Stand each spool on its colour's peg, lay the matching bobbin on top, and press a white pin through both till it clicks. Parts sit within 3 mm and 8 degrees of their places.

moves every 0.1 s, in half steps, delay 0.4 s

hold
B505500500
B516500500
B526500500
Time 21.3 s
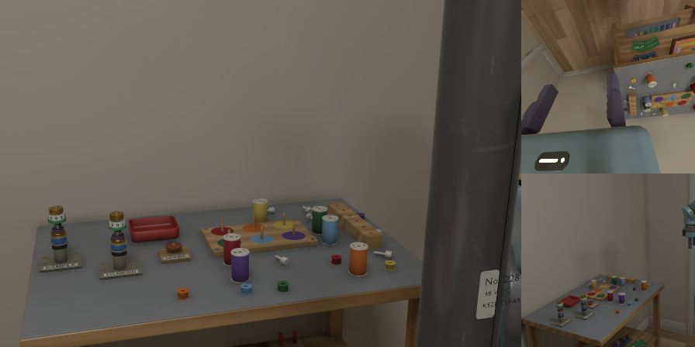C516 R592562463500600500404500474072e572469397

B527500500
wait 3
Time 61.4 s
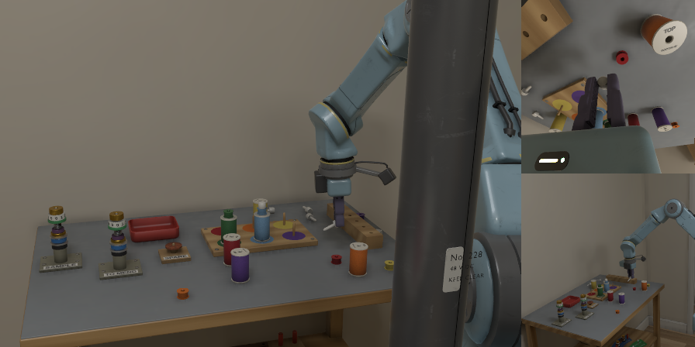C516 R537603529512599500501500400013e564505471

R421478518513464455500
R424480518518464457500
R423482519522464459500
R418484520523464460500
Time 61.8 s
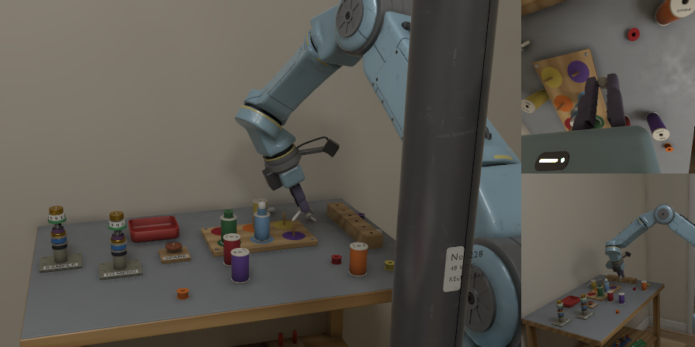C516 R521597532544589512527500404013e540508470

R421488520524466462500
R425490519526468466500
R440492514521474475500
R457494509516482482500
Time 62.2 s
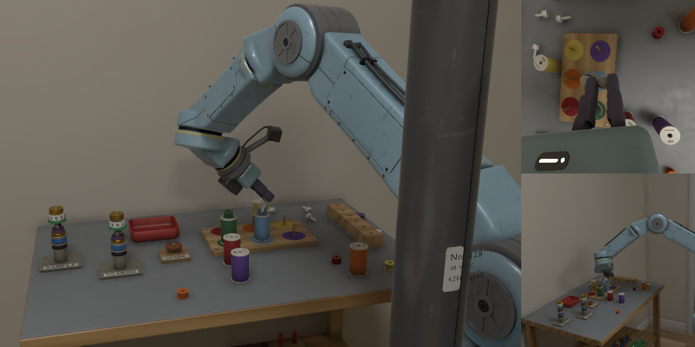C516 R504592537563568538551500414013e518515464

R478498506509490489500
hold
R500502500500500500500
hold
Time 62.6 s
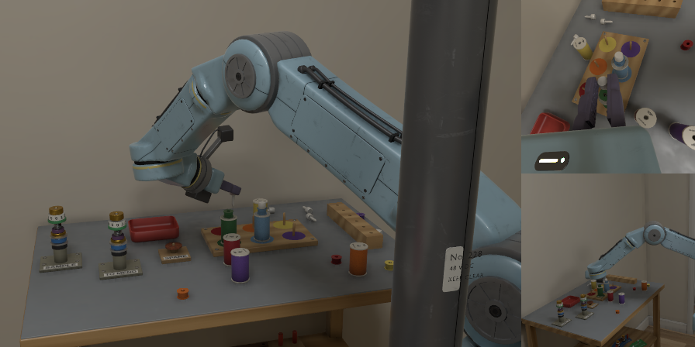C516 R490590540565546561568500427013e502524458

hold
hold
R501510499
R501522499
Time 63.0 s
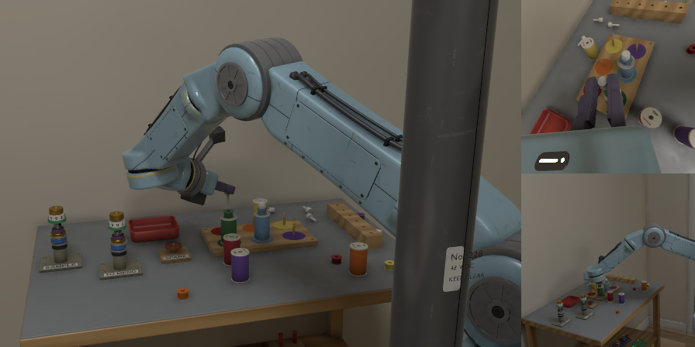C516 R488590541565542564570499429013e499526456

R501528499
R501526499
R501524499
R500524500
R500526500
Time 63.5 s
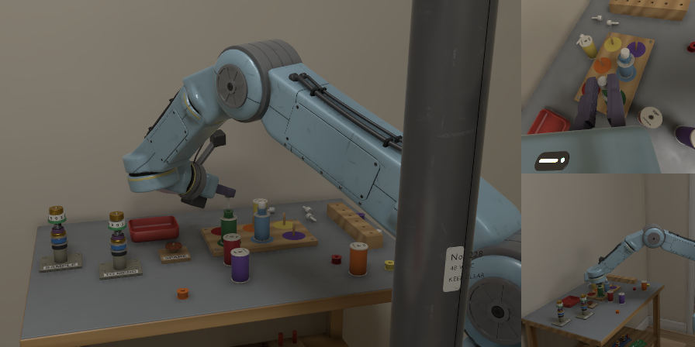C516 R488592540565542563570499429013e499527457

R500524500
hold
R501520501
hold
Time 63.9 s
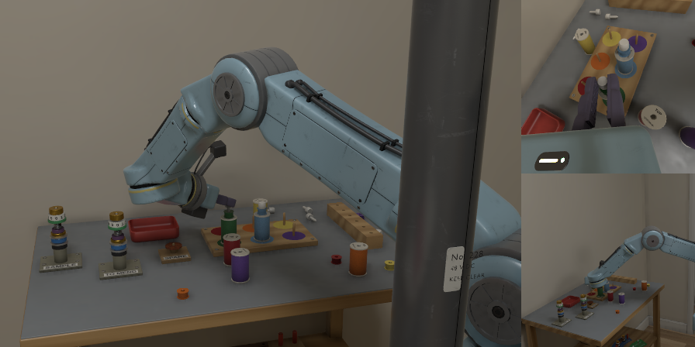C516 R488597540565541564570500429013e498530457

hold
R500506500
R500502500497500500510
R500502500497500500508
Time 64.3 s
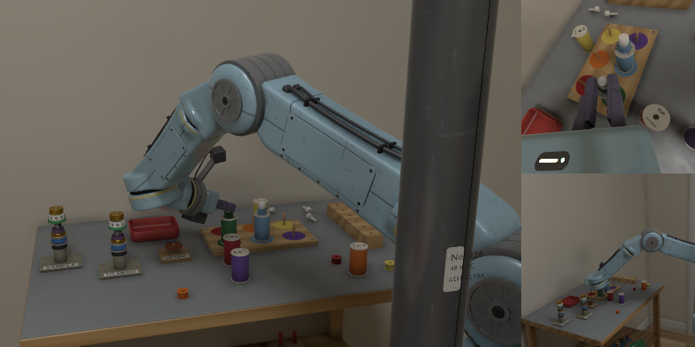C516 R488599540565541564570500429013e497531458

hold
hold
hold
hold
R501486499e510488502
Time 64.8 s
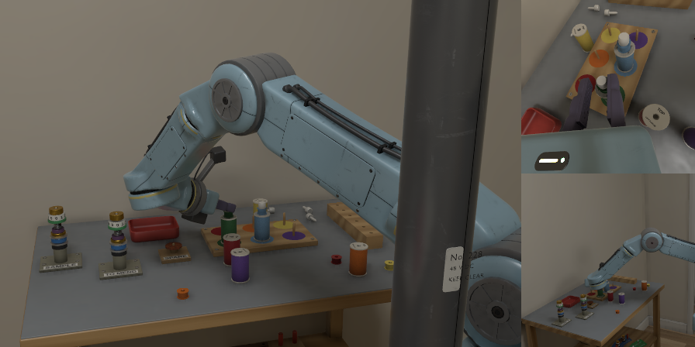C516 R488599540565542563570499429021e497531458

R504474496499500501500
R506472486497500506500
R504484475492500510512
R509498459487500515500
R512512445479500519518
R513524440479500522500
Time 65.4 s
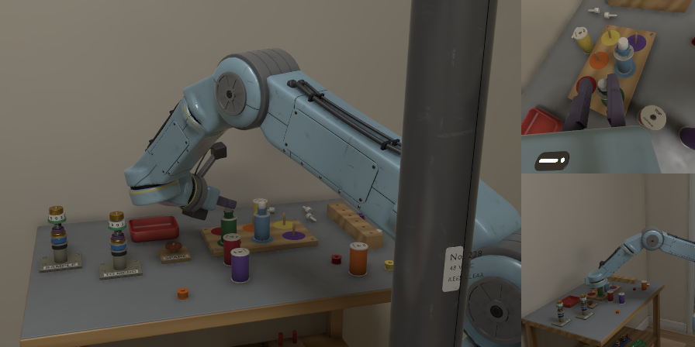C516 R489597540565542563570499429021e499528458

R513534440479500522500
R511532450481502518500
R507524464485502513500
R502512482
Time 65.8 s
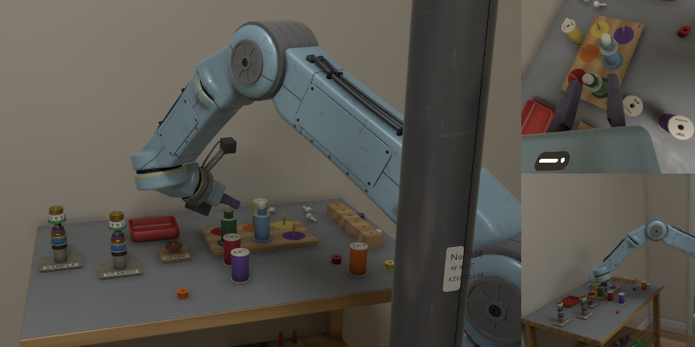C516 R490596532560555559571499429040e505518456

R502502496497500503500
hold
hold
R500520500
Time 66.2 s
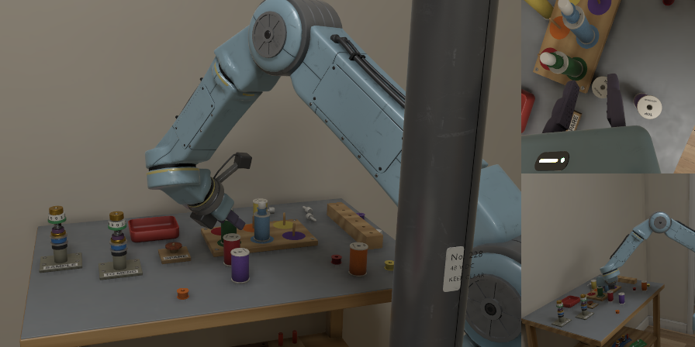C516 R492602521552569550570499429040e511512456

R500540500
R500544500
R499534501
R499520501
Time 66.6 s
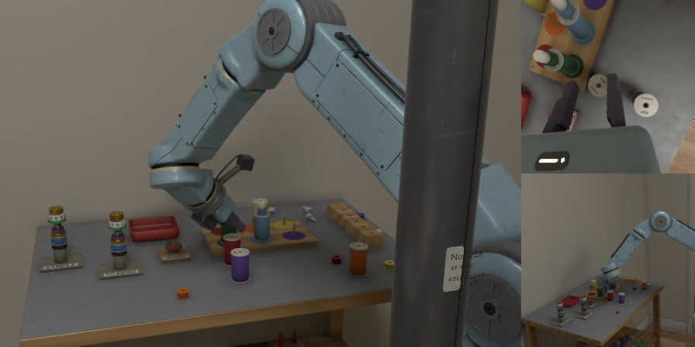C516 R493602520551571550570499429040e512511457

hold
hold
R500500500500500500489
hold
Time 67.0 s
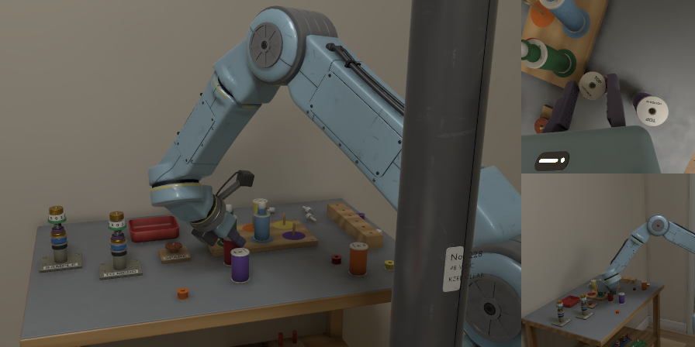C516 R492610520551571550570499429040e510516459

hold
hold
hold
hold
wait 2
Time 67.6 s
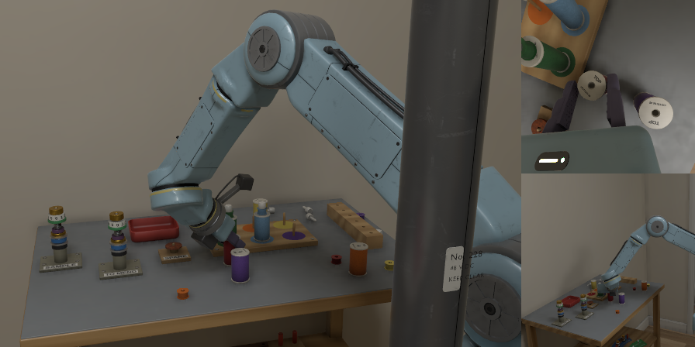C516 R492611520551571550570499429040e509517459

R500498500500500500495
hold
R500500500
hold
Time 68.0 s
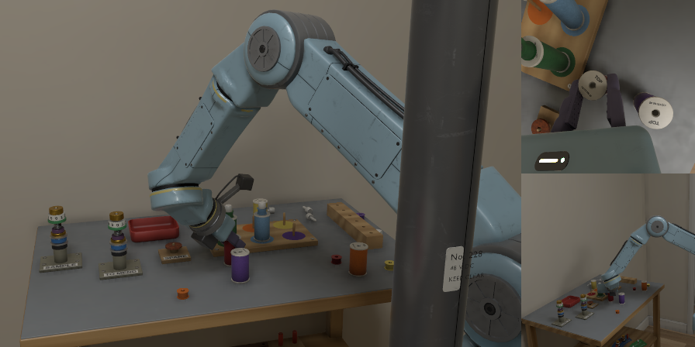C516 R492611520551571550570499429032e509517459

hold
R500482503
R500462508
R498438518
R495422527e523470493
R493410536
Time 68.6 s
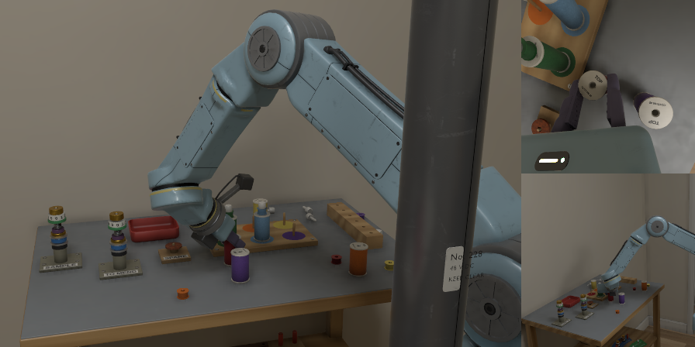C516 R492611520551571550570499429031e509517459

R492412545
R490434558
R488462570
R486490583
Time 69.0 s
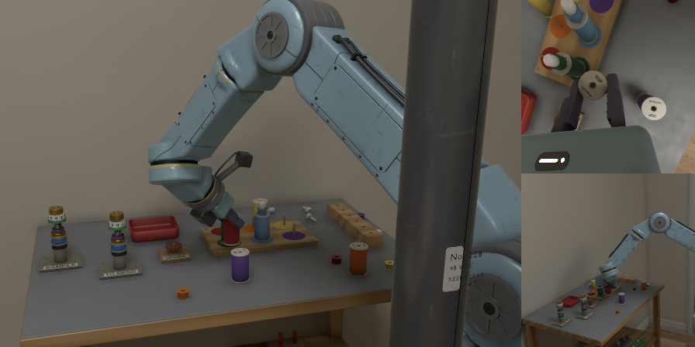C516 R492599524551571550571499429031e513512457

R483510586
R485538570
R489558553
R494560538
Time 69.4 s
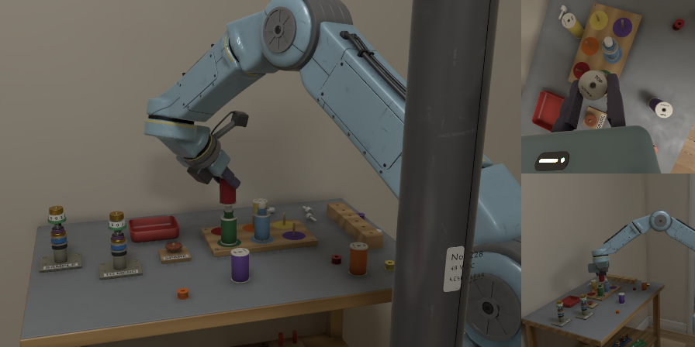C516 R490585536551571549570499429031e514512459

R497548524
R498524510
R499510501
hold
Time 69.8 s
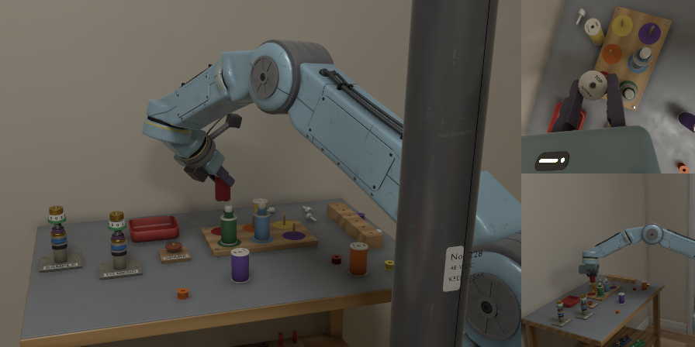C516 R487591551551571549570499429031e510529468

hold
R500510500
R500520500
R500524500
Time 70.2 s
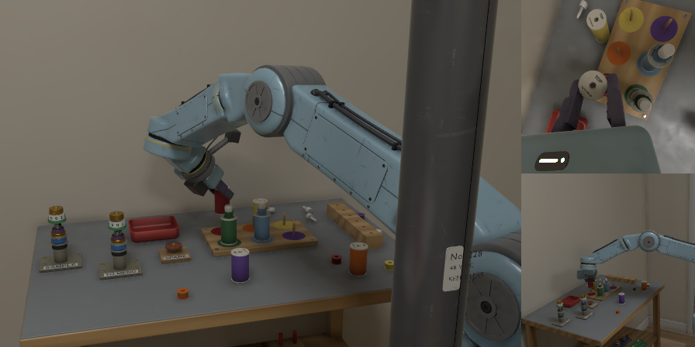C516 R486598554551571549570499429031e509535470

R500522500
R500526500
R500532500
R500526500
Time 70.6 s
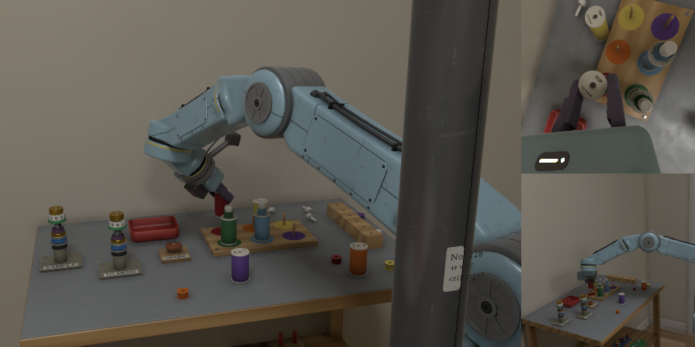C516 R486600554551571549570499429031e508536470

R499516499501500501510
R499510499501500501508
R500504500
hold
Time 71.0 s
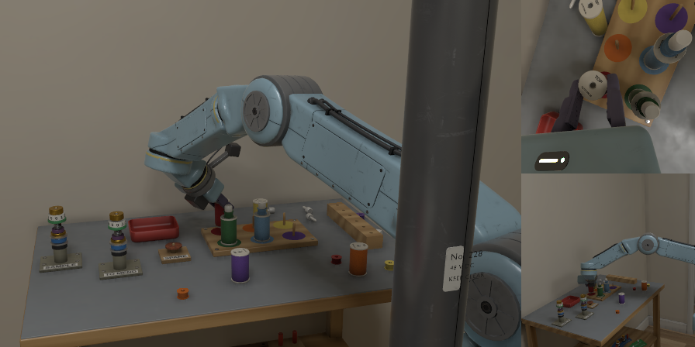C516 R486606554551571549570499429031e508540471

hold
hold
R501482499
R504464496
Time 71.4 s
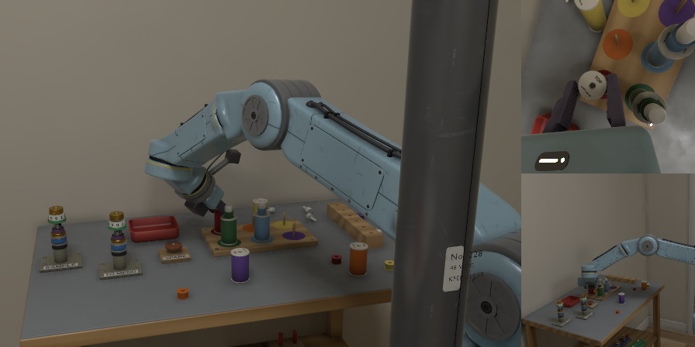C516 R486608554550571550570500429039e507541471

R515454489499502501500e519458497
R528454483497504503500e530444494
R554458470496508504500e544424489
R576462453493510507493
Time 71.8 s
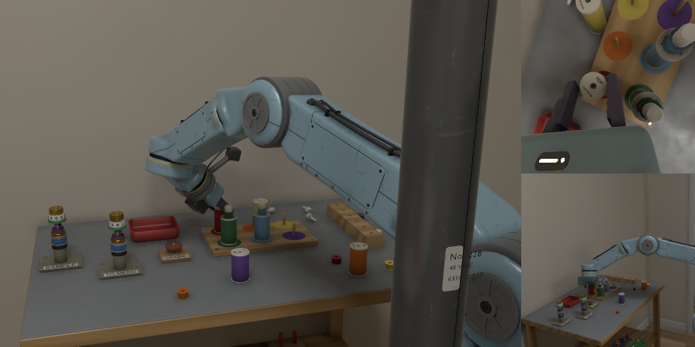C516 R486606554550571550570500429039e508540471

R592474443491512511500
R596492442491514511487
R593516442491514511500
R592534443491514511500
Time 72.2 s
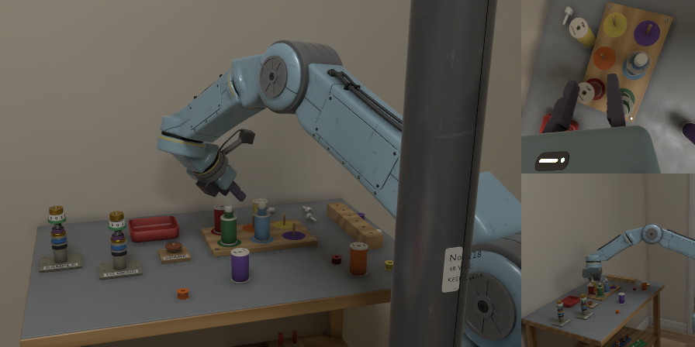C516 R495597549551573546567500426039e514527469

R589548446492514510500
R583558449492512510500
R577558451492510510500
R573552455494510508500
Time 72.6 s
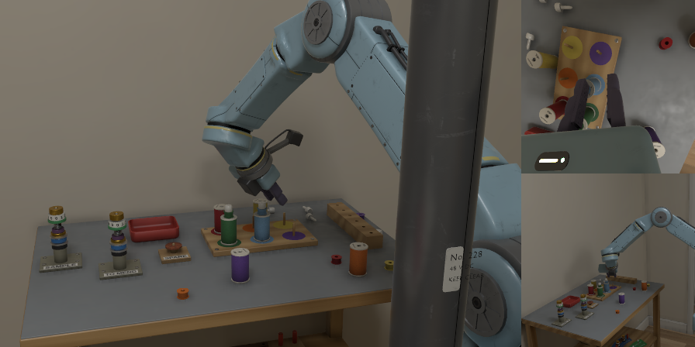C516 R515597536548580537560500420026e528510466

R558542466495510507500
R541530476497506506500
R520516487
hold
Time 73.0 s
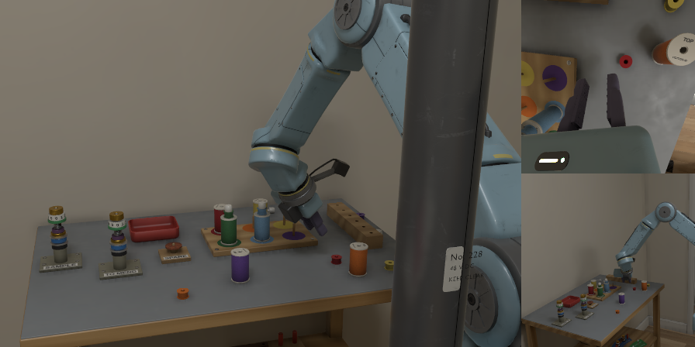C516 R533609525545585529553500415026e539505466

hold
hold
R501514501500502500500
R501526501e502520517
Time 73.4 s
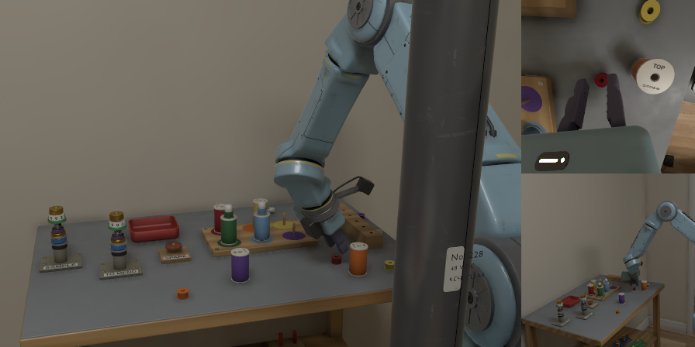C516 R540614521543586526550500414026e543505468

R500528503
R499522501
R499514501
hold
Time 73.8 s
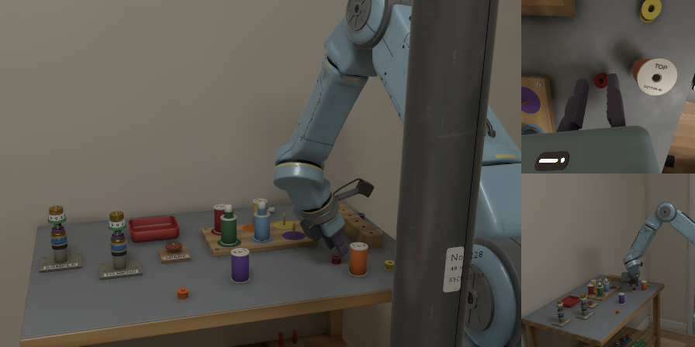C516 R540616521544586525550500413026e543505468

hold
R500500500499500499491
hold
hold
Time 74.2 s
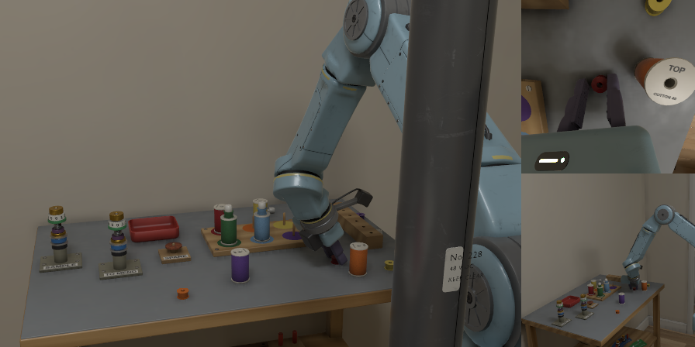C516 R540620521544586525549500413026e543509471

R500500500500500500496
hold
hold
R494486503
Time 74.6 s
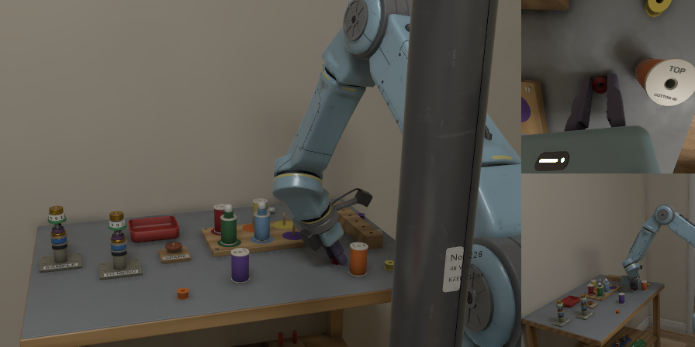C516 R540620521544586525549499413020e543509471

R488472508500498500500
R474462516501496501500
R461458525500494500500
R443450536500492500500
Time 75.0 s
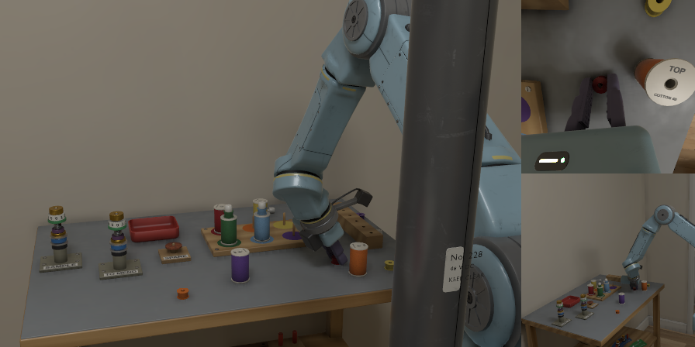C516 R540620521544586524549499413019e543509471

R430442542500490500500
R426440546500490500500
R421440550500490500500
R417450551500488500500
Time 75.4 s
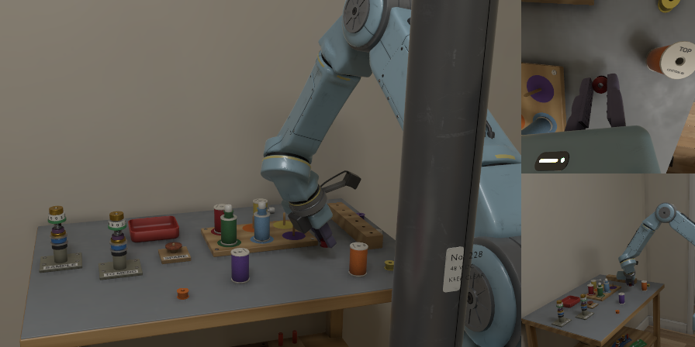C516 R533611526543586526552500415019e542506469

R414460551500488500500
R410482555500488500500
R408500557500488500500
R412516555500488500500
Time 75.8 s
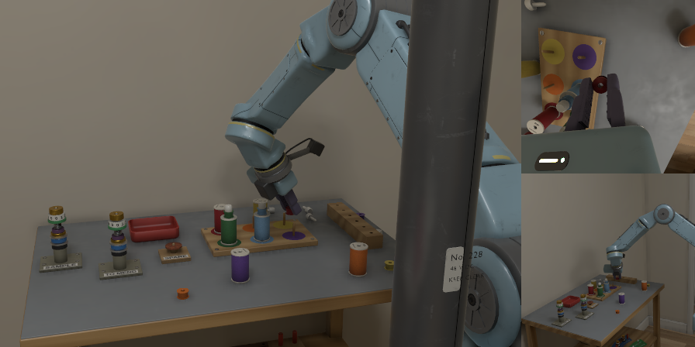C516 R517598536541586529559500419019e537508468

R423520549503488500500
R439522540503490500500
R456516529
R477508516500496500500
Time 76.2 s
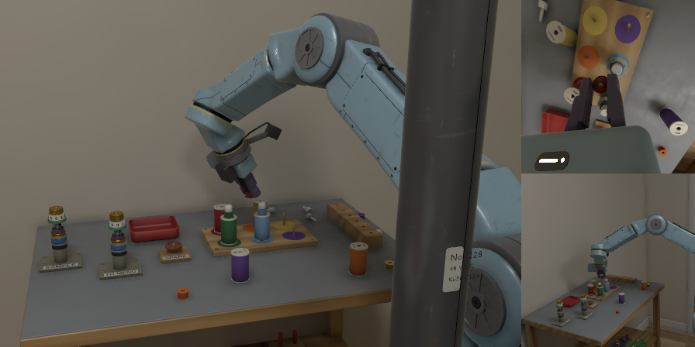C516 R497595548538587532566499425019e526519472

R493504504500498500500
hold
hold
R500510500
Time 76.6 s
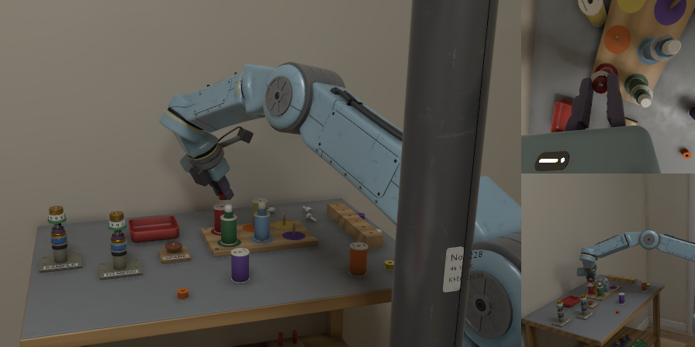C516 R485599555536586535570500428019e516536475

R500520500
R500522500
R500514500500500500510
R500506500500500500507
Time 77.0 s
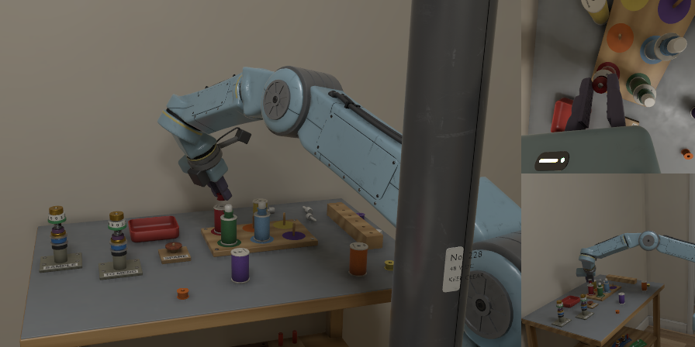C516 R485599555536586535570500429019e515537475

hold
hold
hold
hold
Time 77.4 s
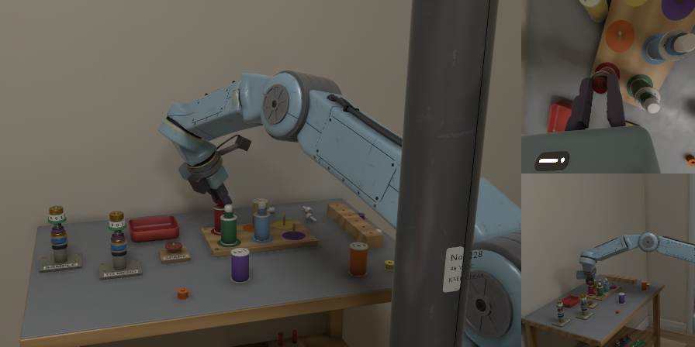C516 R485603555536586535570500429022e515539476

R504486499
R508472500
R521472505500504500500
R535484512500508500504
R557496521499512501500
R575506529497516503508
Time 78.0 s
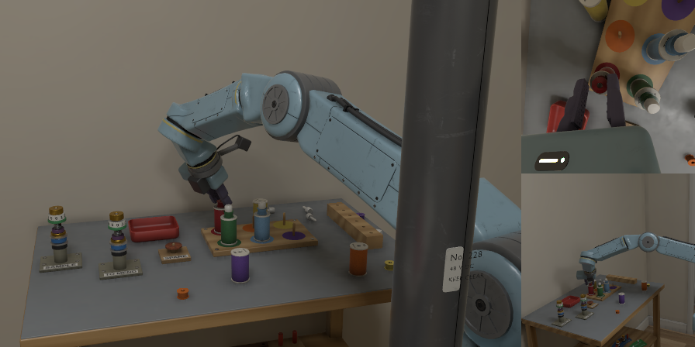C516 R485602555536586535570499429026e515538475

R592516535498520504500
R600522539500522503506e557516532
R607528540499522501500
R600536539497520503500
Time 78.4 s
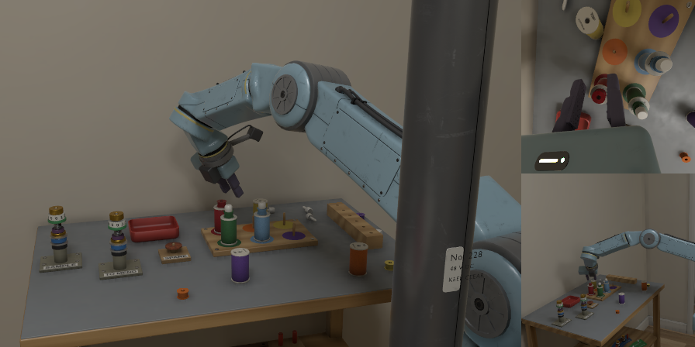C516 R493598558538587533566499425030e519536477

R595542536497520503500
R585542531500518503500
R565536524500514500500
R545526516500510500500
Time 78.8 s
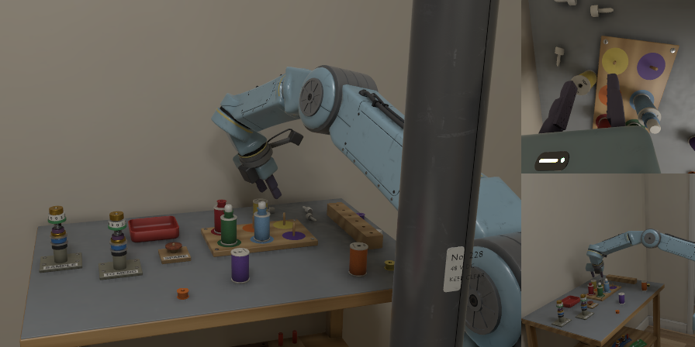C516 R514602566540588526554500416043e530539483

R521514508
hold
hold
hold
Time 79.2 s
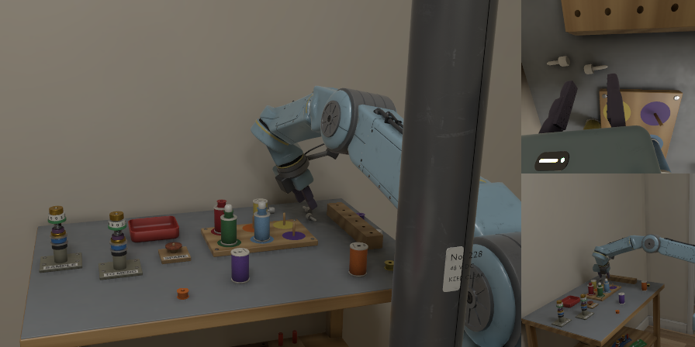C516 R532611573542589519542500409043e538549489

R499516501
R497530503
R497536503
R499526501
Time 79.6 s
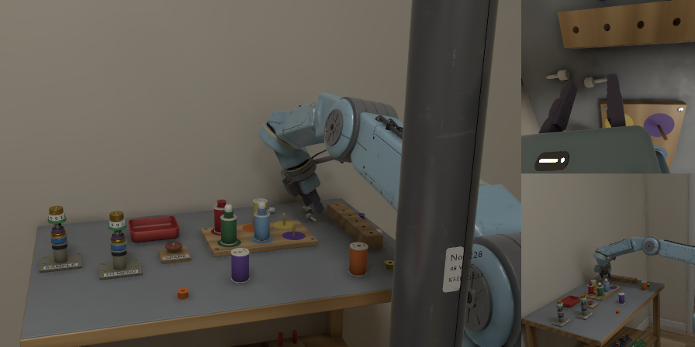C516 R535613574542589518540500408043e539551489

R499514501
hold
R500500500
R500500500500500500478
